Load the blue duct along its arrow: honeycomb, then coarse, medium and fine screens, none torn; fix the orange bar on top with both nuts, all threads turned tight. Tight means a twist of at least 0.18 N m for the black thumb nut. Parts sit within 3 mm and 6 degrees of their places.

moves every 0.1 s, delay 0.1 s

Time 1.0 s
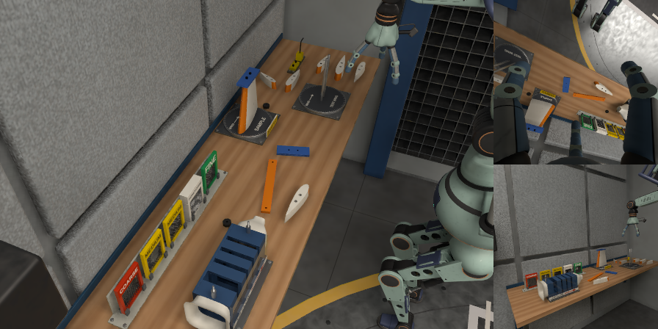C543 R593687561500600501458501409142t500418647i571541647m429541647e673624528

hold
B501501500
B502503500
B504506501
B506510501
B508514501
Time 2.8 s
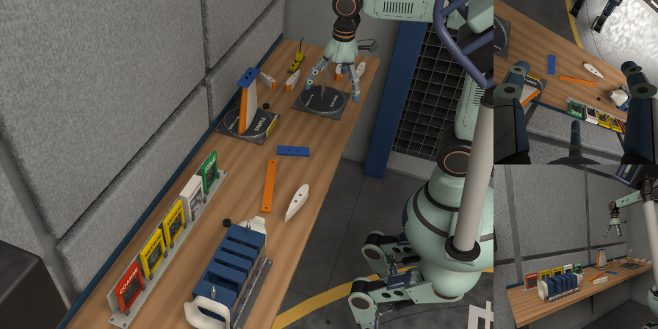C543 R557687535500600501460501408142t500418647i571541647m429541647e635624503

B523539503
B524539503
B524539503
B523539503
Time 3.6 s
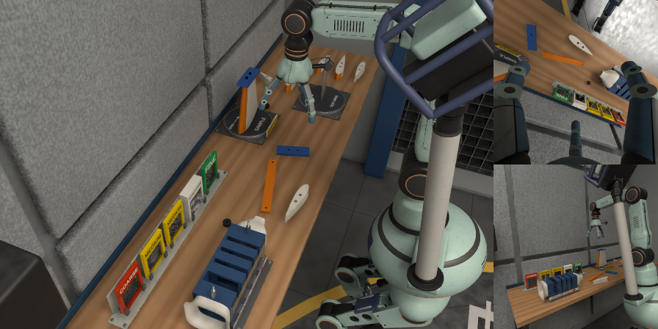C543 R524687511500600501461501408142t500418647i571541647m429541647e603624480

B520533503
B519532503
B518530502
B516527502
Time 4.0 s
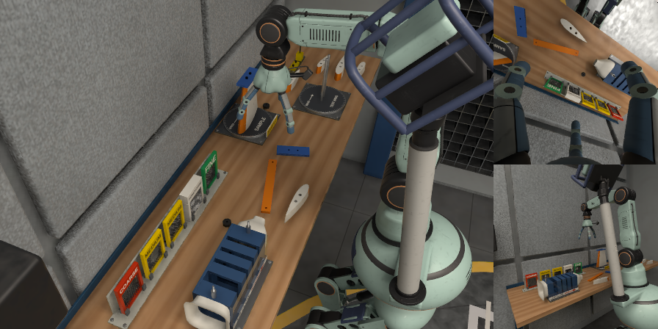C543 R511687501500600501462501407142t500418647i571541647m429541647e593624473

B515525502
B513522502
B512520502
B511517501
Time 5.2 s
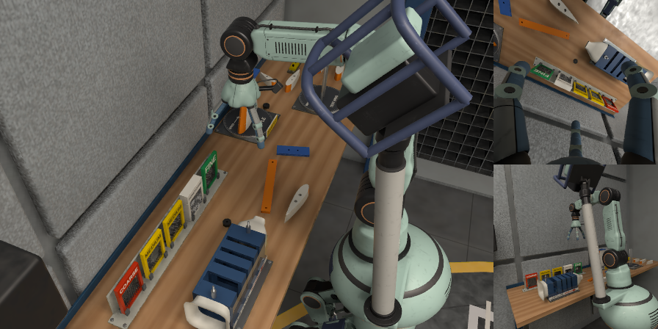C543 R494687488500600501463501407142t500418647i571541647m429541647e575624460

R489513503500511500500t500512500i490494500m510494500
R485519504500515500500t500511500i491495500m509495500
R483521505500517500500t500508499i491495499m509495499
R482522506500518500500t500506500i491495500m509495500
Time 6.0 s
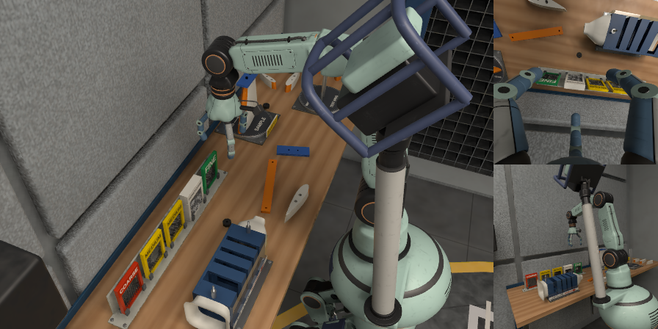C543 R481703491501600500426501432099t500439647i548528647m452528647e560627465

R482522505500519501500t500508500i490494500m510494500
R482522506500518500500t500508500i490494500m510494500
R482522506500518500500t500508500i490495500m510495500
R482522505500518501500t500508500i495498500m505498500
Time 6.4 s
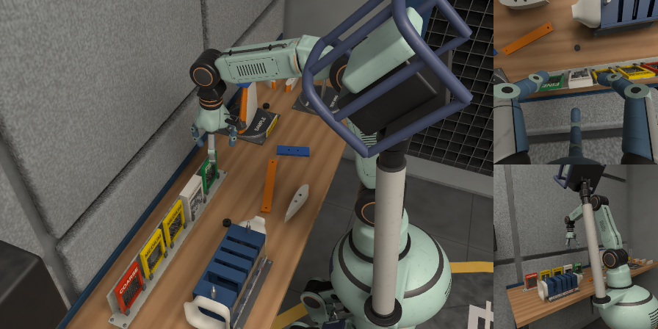C543 R473713493501600500410501456074t500449647i536521647m464521647e551630468

R482522505500518501500t500511500i496498500m504498500
R482522505500518500500t500508500i499499500m501499500
R482522505500518500500t500508498i487492496m513492496
R482522506500518500500t500504500i499499500m501499500
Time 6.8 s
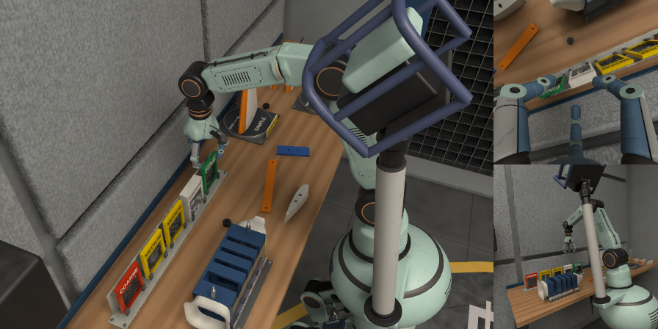C543 R465722495501600500402501482059t500460647i532518647m468518647e542635471

R483523506500518500500t500510498i490494497m510494497
R484523505501518501500t500501501i505503501m495503501
R484523504501518501500i505503501m495503501
R486522504500518500500
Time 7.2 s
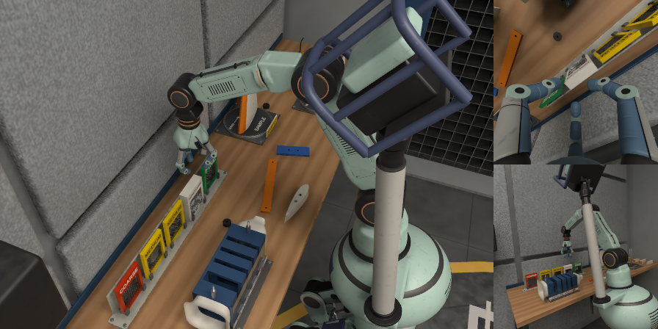C543 R457732498500600500401500510047t500466646i526515645m474515645e533640473

R488523504500518500500
R492521503500515501500
R497517501500511501500
R500510500500506500500
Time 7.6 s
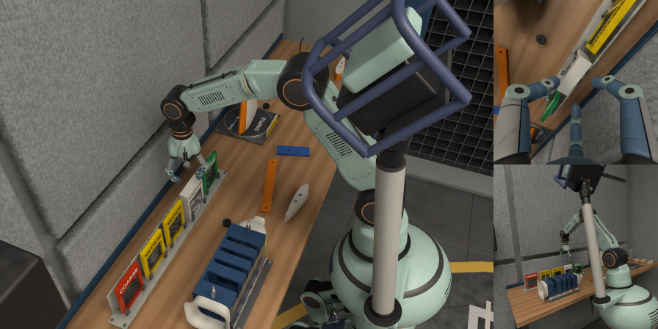C543 R452742499500600500406500534056t500464647i531518647m469518647e527645475

R500503500500502500500
hold
hold
R501507502
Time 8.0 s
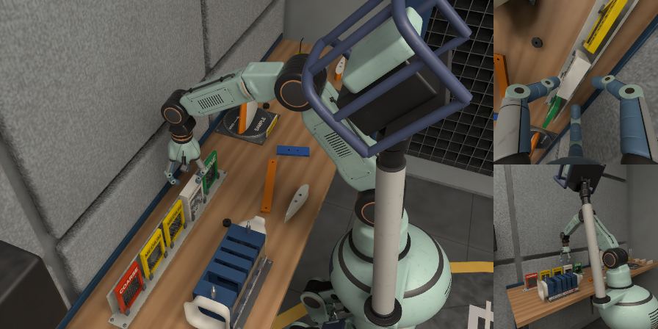C543 R453743499500600500407500537056t500464647i531518647m469518647e527645475

R501515503
R500520503500499501500
R500521501
R500519500
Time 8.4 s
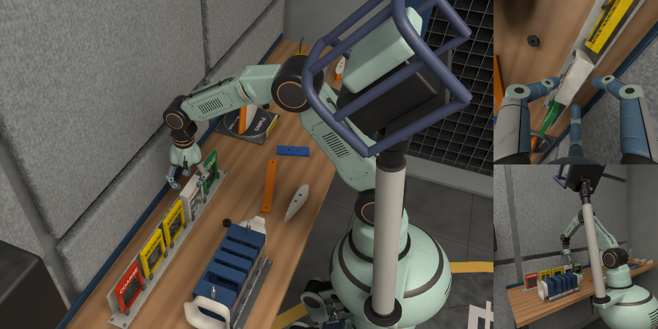C543 R453751500500600500407500537056t500464647i531518647m469518647e525647476

R500515500
R501508500
hold
hold
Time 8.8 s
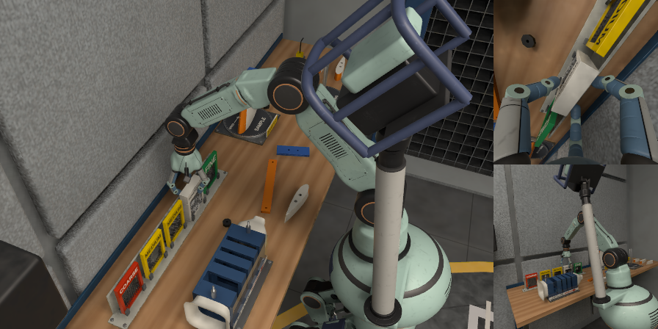C543 R453755500499600500407500536056t500464647i531518647m469518647e523648477

hold
Rt500506500i495497500m505497500
Rt500512500i490494500m510494500
Rt500512500i490494500m510494500
Rt500512500i489494500m511494500
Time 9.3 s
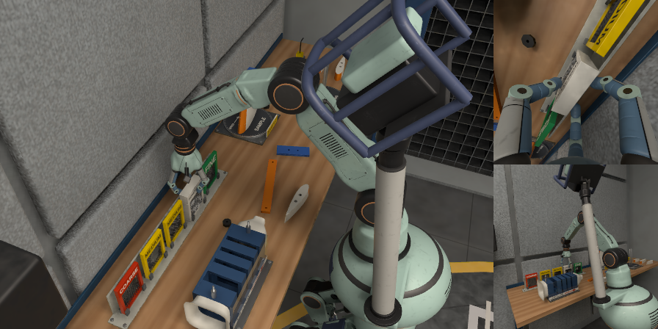C543 R453755500499600500407499536041t500472647i525514647m475514647e523648477

Rt500505498i495497498m505497498
Rt500513493i485490491m515490491
Rt500521488i476483484m524483484
Rt500524488i477483485m523483485
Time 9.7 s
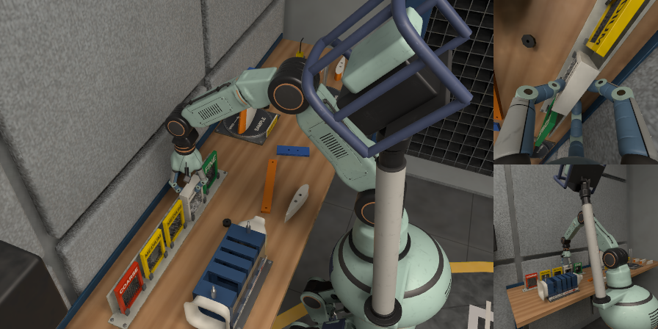C543 R453755500499600500407500536031t500474647i518513645m482513645e523648477

R500498500t500527487i482483488m518483488
R499491500t500526488i488483491m512483491
R499482500i490482491m510482491
R502471499500497500500
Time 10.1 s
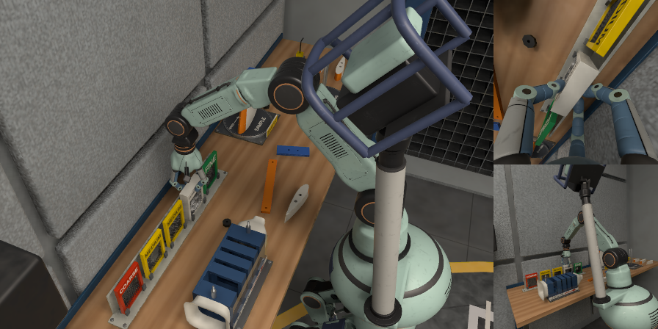C543 R453753500500600500407500536023t500474646i511512643m489512643e525647476

R506461497500494500500
R511457493500489500500i491481491m509481491
R515456490501484499500
R517457488501481499500t500527487i493481491m508481491
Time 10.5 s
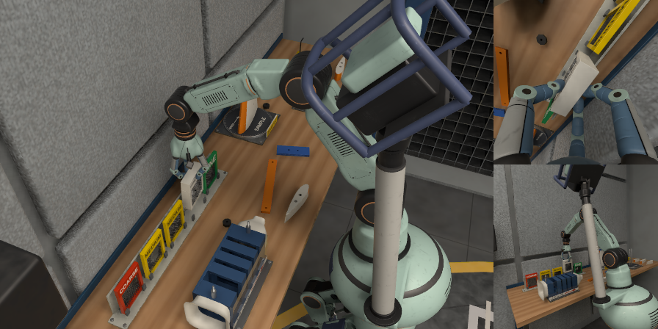C543 R455738498499600500404499528023t500473647i511512643m489512643e531642474

R517459487500481499500
R517463484500481499500i494480492m506480492
R515469480500481499500
R513476473500482499500i495480492m505480492
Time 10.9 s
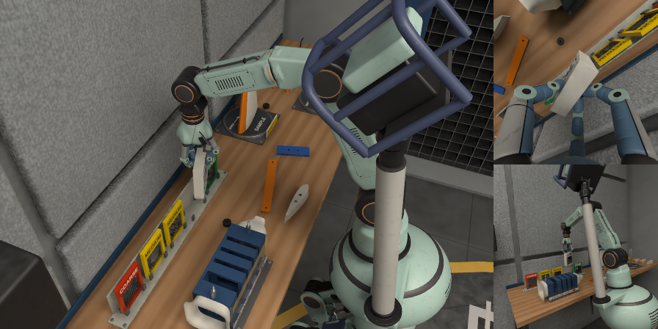C543 R464719492500600501400500496023t500473647i511511643m488511643e545633468

R512483467500482499500
R511490461500481499500t500528486i496479492m504480492
R510495457500481499500i497479493m503480493
R509498454500481499500
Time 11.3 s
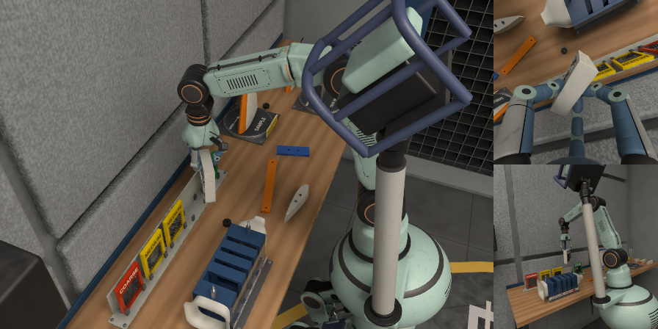C543 R470713477501600502405501468023t500473647i512511643m488511643e553629464

R508499453499482499500
R508499454499482499500t500527488i483486487m517486487
R509500454500481499500
R509500452500481500500
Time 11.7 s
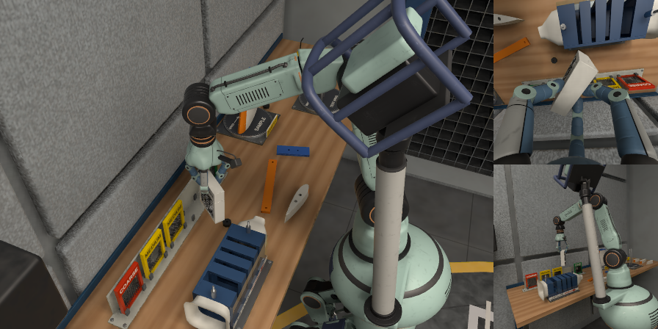C543 R474712456501600503418503442023t500473647i511511643m489511643e556628461

R509499453499482500500i487485489m513485489
R509500453499481499500i489484490m511484490
R509500453499481499500
R509500453499482499500
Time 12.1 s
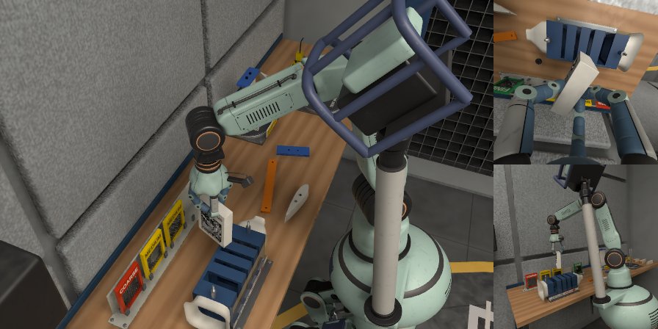C543 R478712438501600503435503424020t500474647i507512642m493512641e557628459

R509502454500482499500
R507512463500485500500i490483490m510483490
R505522472499489500500
R502523486499494499500
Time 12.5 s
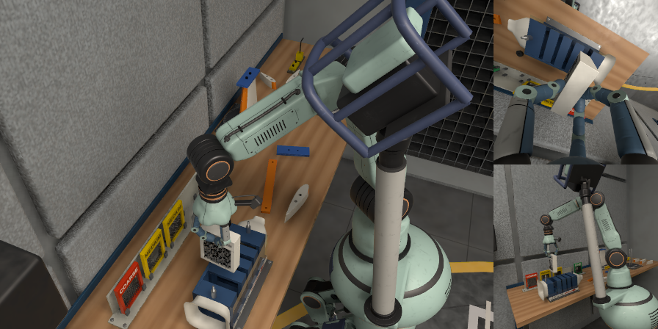C543 R482716418501600504459504409020t500474647i507512642m493512641e553629454

R501520495
R500510500i491482490m509482490
R500503501
hold
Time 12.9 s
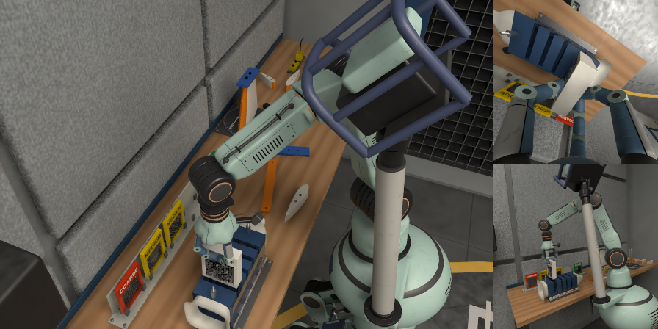C543 R482723415501600504463504407020t500473647i507512641m493512641e551630453

hold
Rt500526487i492482491m508482491
R500501500
R500503501t500526488i488486490m512486490
R499505501
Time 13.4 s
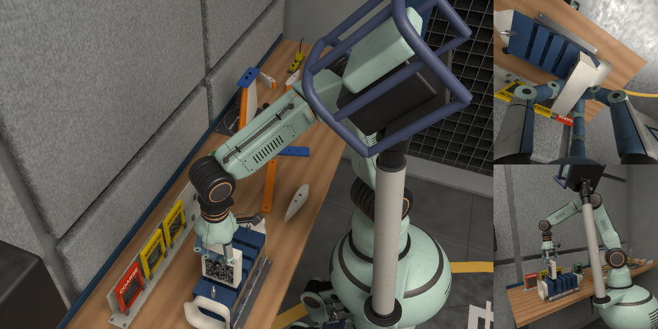C543 R482723416501600503462504407020t500473647i507512642m493512641e551630453

R499505501
R499504501
R500504501
R500504501
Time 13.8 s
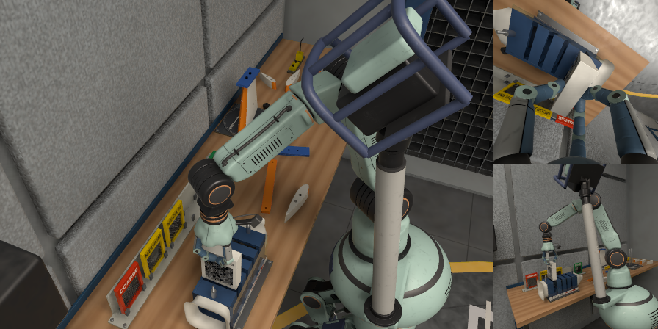C543 R482726416501600503462504407020t500474647i507512641m493512641e550630453

R500504501
R500504500
R500505500
R500505500
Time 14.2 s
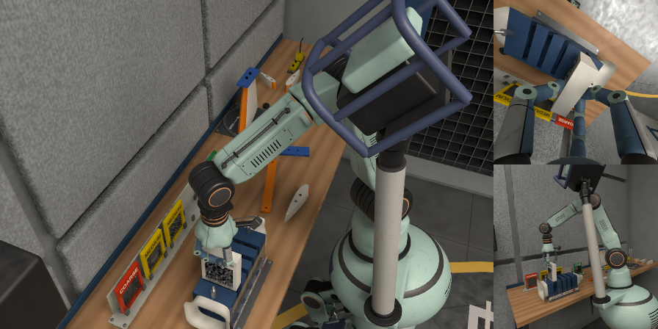C543 R482728416501600504462504407020t500474647i507512641m493512641e550630452

R500504500
hold
hold
hold
R499506499501499499500
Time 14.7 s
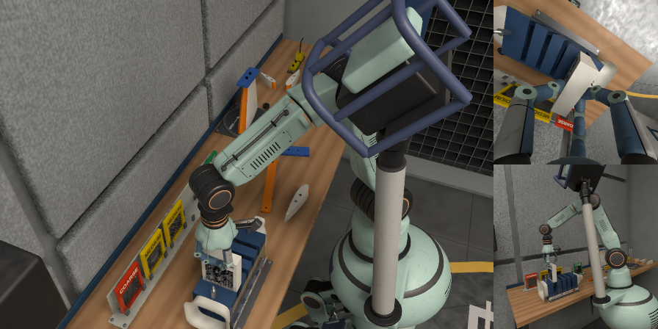C543 R482729416501600504463504407020t500474647i507512641m493512641e549630452

R499513498502499498500
R498521498502500498500
R499527499502500499500
R500531499
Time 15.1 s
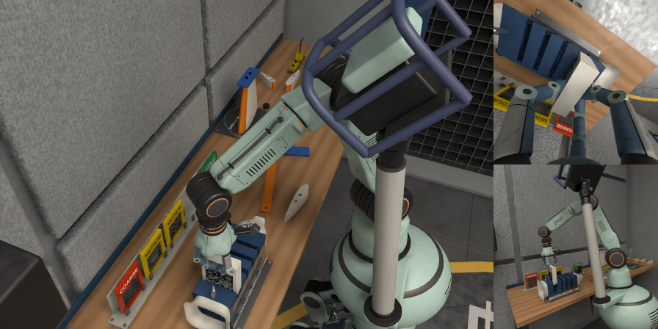C543 R481736416504600506463507407020t500474647i507512641m493512641e544633449

R500531500
R500526501
R500519500
R500513500
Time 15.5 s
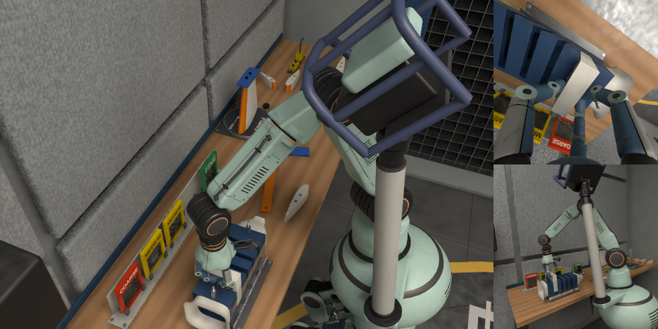C543 R481748416504600507464508407020t500474647i507512641m493512641e539636447

R500509500
R500504500
hold
hold
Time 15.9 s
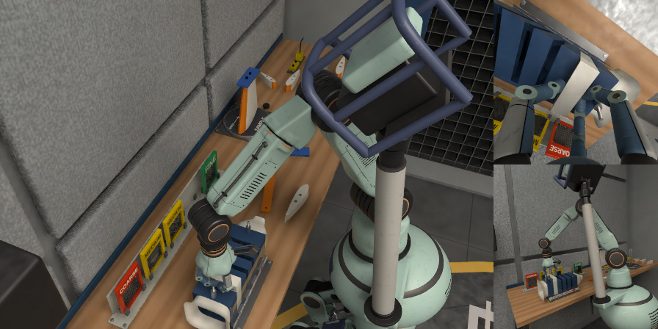C543 R481751416504600507464508407020t500474647i507513641m493513641e537636446

Rt500523490i489490492m511490492
R499499500t500512495i500496499m500496499
R499498500t500500499i512503504m487503504
R500497500t500495500i517506505m483506505
R500490500t500495500i519506505m481506505
R500482500500501500500t500496500i515500503m485500503
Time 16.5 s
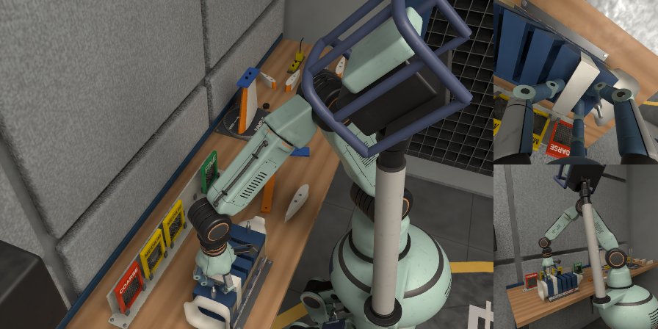C543 R481749416504600507464508407041t500470646i521518646m479518646e539636447

R498476500500505500500t500499500i506498501m494498501
R497474500500510501500i501497500m499497500
R492477500500515501500
R487482501500518500500
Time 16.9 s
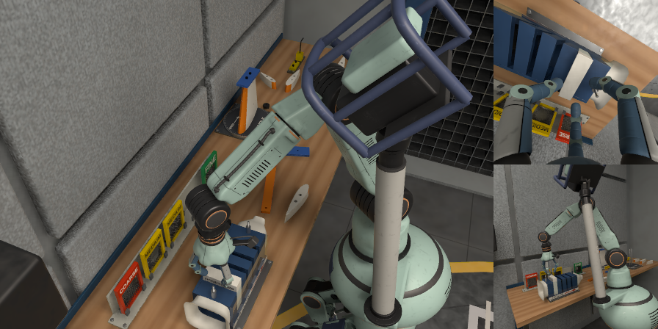C543 R480739416503600506451507413047t500469647i528516647m473516647e542634449

R481488502500518500500
R477494502500518501500i499500500
R473498501500518501500
R470499502500518501500
